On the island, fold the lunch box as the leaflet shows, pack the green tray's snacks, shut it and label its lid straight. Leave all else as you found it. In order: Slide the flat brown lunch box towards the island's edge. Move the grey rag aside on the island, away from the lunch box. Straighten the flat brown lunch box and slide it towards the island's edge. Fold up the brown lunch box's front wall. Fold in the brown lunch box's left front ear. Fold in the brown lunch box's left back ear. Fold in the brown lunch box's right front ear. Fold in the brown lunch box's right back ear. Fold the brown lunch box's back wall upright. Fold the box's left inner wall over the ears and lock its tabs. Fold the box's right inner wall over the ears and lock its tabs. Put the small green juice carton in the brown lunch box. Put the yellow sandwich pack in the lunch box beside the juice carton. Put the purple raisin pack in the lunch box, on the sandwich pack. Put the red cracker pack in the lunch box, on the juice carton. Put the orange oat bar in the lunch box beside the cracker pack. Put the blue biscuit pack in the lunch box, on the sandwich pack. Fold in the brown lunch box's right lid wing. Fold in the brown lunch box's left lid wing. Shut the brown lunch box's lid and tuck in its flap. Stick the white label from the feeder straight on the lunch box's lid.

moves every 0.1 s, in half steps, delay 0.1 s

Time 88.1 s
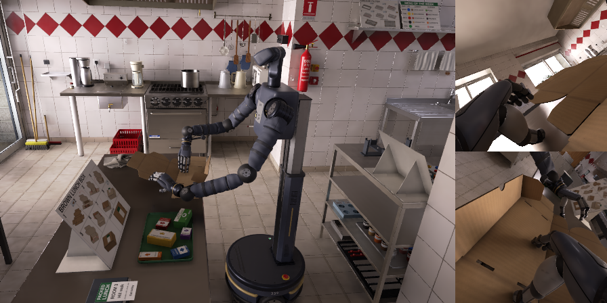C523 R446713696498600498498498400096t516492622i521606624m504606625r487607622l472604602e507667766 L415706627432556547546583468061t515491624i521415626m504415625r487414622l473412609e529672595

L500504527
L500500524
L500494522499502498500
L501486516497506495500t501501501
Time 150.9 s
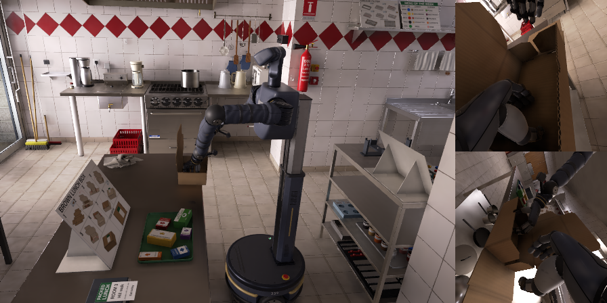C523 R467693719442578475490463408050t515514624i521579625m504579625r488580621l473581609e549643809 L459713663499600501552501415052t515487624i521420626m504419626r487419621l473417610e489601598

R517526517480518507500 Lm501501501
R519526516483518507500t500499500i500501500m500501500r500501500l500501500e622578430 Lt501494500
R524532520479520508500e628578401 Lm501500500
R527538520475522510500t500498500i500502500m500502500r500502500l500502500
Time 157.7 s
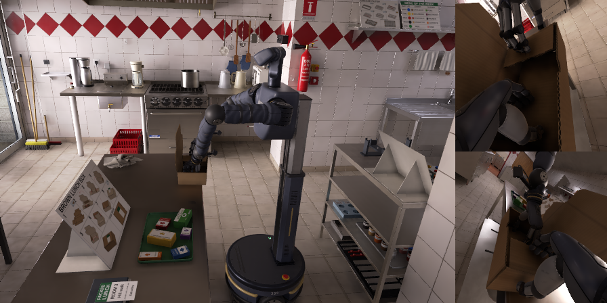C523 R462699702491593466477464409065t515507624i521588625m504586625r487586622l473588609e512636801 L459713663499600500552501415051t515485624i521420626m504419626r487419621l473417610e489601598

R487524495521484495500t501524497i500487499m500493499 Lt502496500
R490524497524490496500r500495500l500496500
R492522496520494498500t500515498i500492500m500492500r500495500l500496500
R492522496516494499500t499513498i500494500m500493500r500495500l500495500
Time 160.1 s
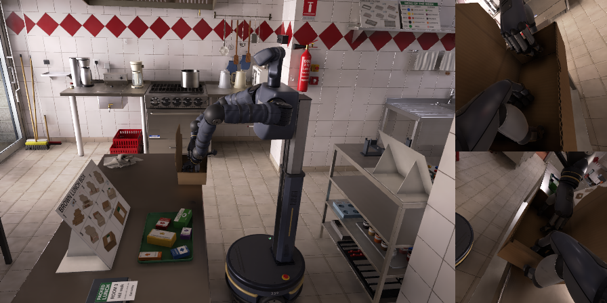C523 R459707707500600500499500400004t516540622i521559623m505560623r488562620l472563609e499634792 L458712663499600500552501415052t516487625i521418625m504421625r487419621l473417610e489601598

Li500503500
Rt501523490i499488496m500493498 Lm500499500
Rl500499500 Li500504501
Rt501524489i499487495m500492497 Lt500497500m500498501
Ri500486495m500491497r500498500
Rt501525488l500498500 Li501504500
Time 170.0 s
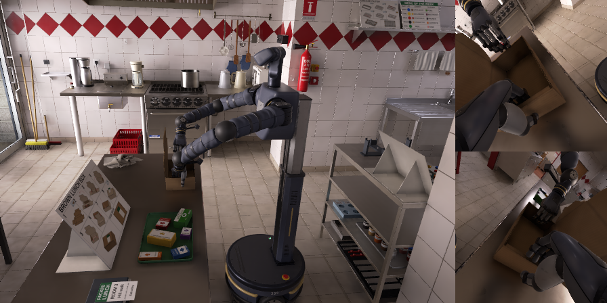C523 R439695695500599488509488401026t515526624i521568626m504565624r488568622l473570609e488636778 L447708631500600500516500401004t515461622i520443624m504441623r488440622l472440610e501613575

Rm499509505 Ll501502499
hold
Ri500498499
Rm500509504
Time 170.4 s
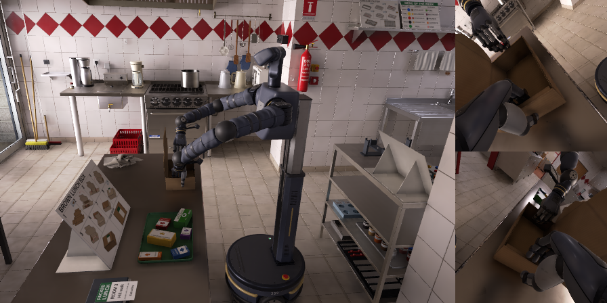C523 R439695695500599488509488401026t515526624i521568626m504566625r488568622l473570609e489636778 L447708631500600500516500401004t515461622i520443624m505441623r488441622l473440609e501613576

Ri500499500m500510505
Ri500501500
Rm499510505
hold
L496508505
Rm499510504 L496514505
L498520504
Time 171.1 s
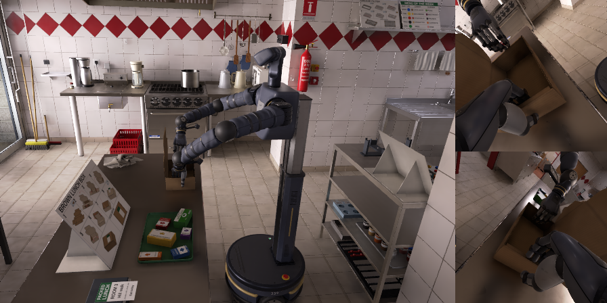C523 R439695695500599488509488401026t515526624i521568625m504567625r488568622l473570609e489636778 L446708631500600500516500401004t516461622i520443624m505441623r488441621l473441609e501613576

Rm499511504 L498524504
L498528504
hold
hold
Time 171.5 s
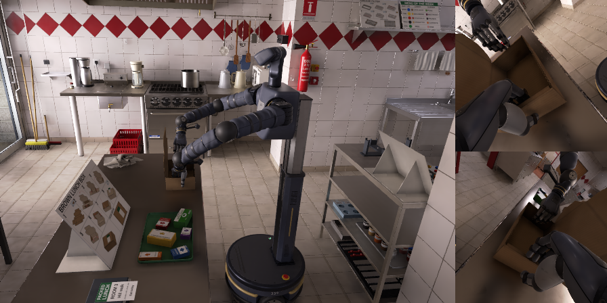C523 R439695696500599488509488401027t515526624i521568625m504567625r488568622l473570609e489636778 L446708631499600500516500401004t516461622i520443624m505442623r488441621l473441609e501614576

hold
R501510502 L497516502500500497500
R507496503m500511504r500501500 L497508502
R510486503502502499500 L498506504t503475488i500512495m500504499r500503499
R512478506498506501500m501502500 Lt502479491i500510496m500503499
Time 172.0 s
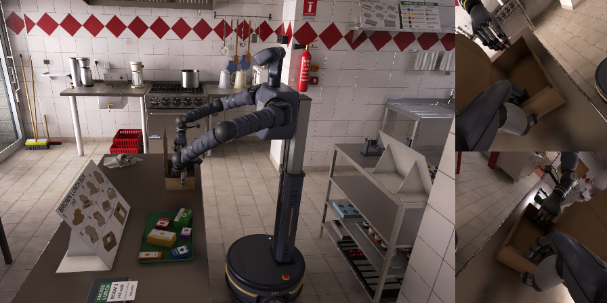C523 R440694696500599489508489401032t515526624i521568625m503577629r488568622l473570609e489635780 L446708632500600500516500401004t516461622i521443624m505441623r488441621l473441609e501613576

R514474512497510502500m501493497e516478533 Lt501485494i500507497m500502499r500502499l500501500
R513480515495516503500m500491497l500501500e521480537 Lt501490497i499505499m500501500
R513486518492518506500 Lt500497499i500502500m500501500r500501500l500501500
R514492520492518506500m500497499 L500506500t500501500i500499500m500499500r500499500l500499500
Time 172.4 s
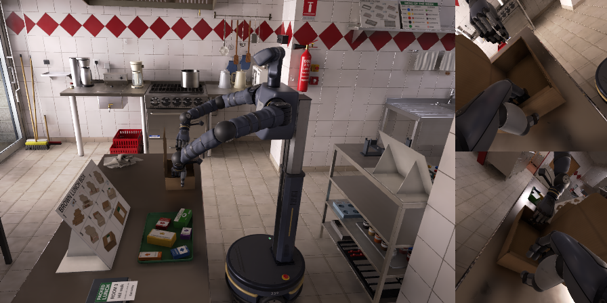C523 R443689699496599485498485401028t515526624i521568625m504569626r488569622l473570609e494632788 L446708632500600500516500401006t516462623i521442625m505441624r488441621l473441609e501613576

R515496521491520504500 L502492499t500502500i500498500m500498500r500497500l500497500
R515498521491520504500t500499500i500501500 L502476499t500499500i500500499m500499500r500499500l500499500
R516498523492520506500 L502458499t500500499i500499500m500499500r500499500l500498500
R518498522490520507500m500501500r500501500l500501500 L506450498t500504500i500496500m500496500r500495500l500495500
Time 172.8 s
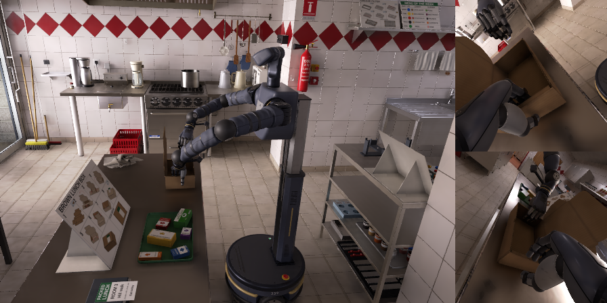C523 R446688704489597480484478404028t515525624i521569625m504568625r488569622l473571609e502630796 L446704632500600500516500401009t516464623i521440624m505439624r488439621l473439609e502609574

R519500523492520506500 L509442499t500511501i500490501m500492501r500491500l500489500
R519500523492520506500 L513438498t500509501i500493501m500494501r500494500l500493500
R519500523492520506500 L520442483500494500500t500508501i500495501m500495501r500495500l500494500
R520500525492520506500t500499500 L526450464500488500500t499505501i500497500m500497501r500497500l500496500e542468456
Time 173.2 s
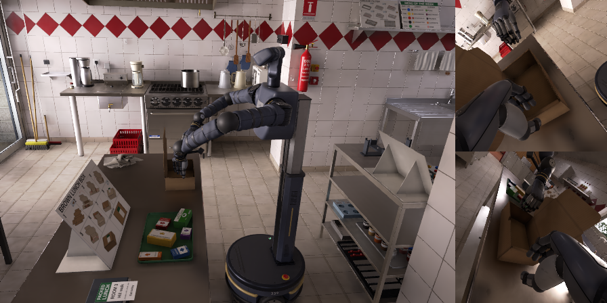C523 R449688709482595476471471409029t515525624i521569625m504569625r488570622l473571609e510628803 L449691630500600500518500402027t516474624i521432625m504432625r488431621l473429609e505599570

R521500527492520506500 L536460436500480500500e566484437
R523500526492520506500i500501500m500501500r500501500l500501500 L544470416502476499500t500503500i500498500m500498500r500498500l500498500e585498426
R523498526492520506500 L547476406502476499500e593510427
R521498527490520507500 L546478405500478500500t500502500i500498500m500498500r500498500l500498500e597508437
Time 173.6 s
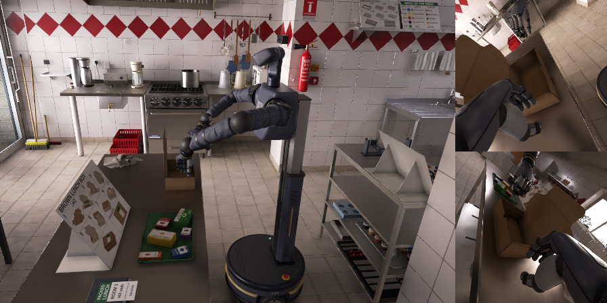C523 R454687714474593473459464416031t515524624i521570625m504570626r488570622l473572609e519624809 L458683614500600501534501406034t515478624i521429625m504429625r488428621l473426609e523598555

R522502528492520506500 L548480408499480498500e597514447
R522502528492520506500t500499500 L546480412499480498500t500502500i500498500m500498500r500498500e600520454
R520500528492518506500 L542482414499482498500e589510467
R521502527493518505500e556518510 L540484418500484500500
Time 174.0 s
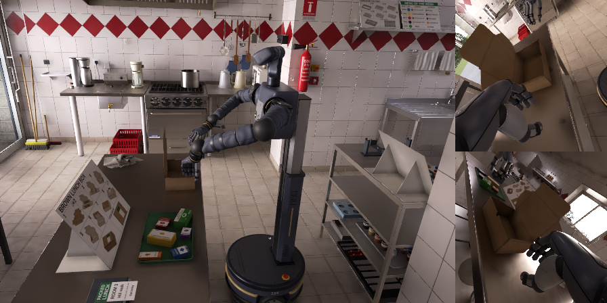C523 R458687720466589471449457426031t515524624i521570625m504570626r488570622l473572609e531628812 L468679594500600500547500412038t515480624i521427625m504427625r487426622l473424609e544600545

R518500526493518505500i500501500m500501500r500501500l500501500e556516507 L540482421500486500500t500501500i500499500m500498500r500499500l500498500
R520502525492518506500e561522504 L541484420499486498500
R521504527492518506500t500499500e570530499 L542484417499486498500t500502500i500498500m500498500r500498500
R522502528492518506500 L544482413500484500500
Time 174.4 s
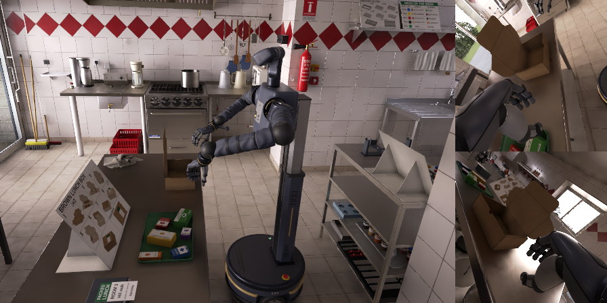C523 R462687726459586471442450435033t515523624i521571625m504571626r488571622l473573609e544632813 L477675577500600500557500418041t515481624i521426625m504425625r487425622l473423609e562603542

R523502530492520506500 L545482407500482500500t500502500i500498500m500498500r500498500l499498500
R525502532492522506500 L548482405499482498500
R523502533492522506500i500501500r500501500l500501500 L548482405499482498500t500502500i500498500r500498500l500498500
R522502531492520506500 L547482406500482500500r500499500
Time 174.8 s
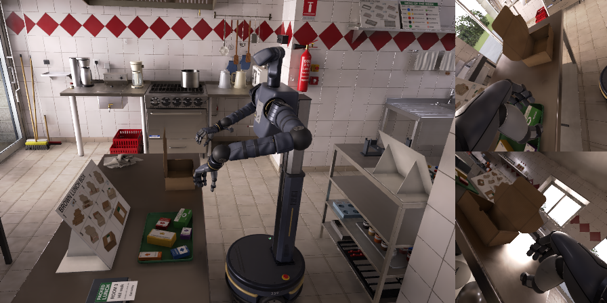C523 R467687732451582472435444449033t515523624i521571625m504571626r488572622l473573609e564641810 L487671557500600500567500426045t515483624i521423625m504423625r487423622l472421609e578607542

R522502531492520506500t500499500m500501499 L546482405500484500500t500502500i500498500m500498500r500498500l500498500
R522502528492520506500 L546482405500484497500r500499500
R522502528492520506500m500501500 L547482406500482497500t500502500i500498500r500498500l500498500e533514509
R521502527492520506500 L547482406499482498500m500499500e527516508
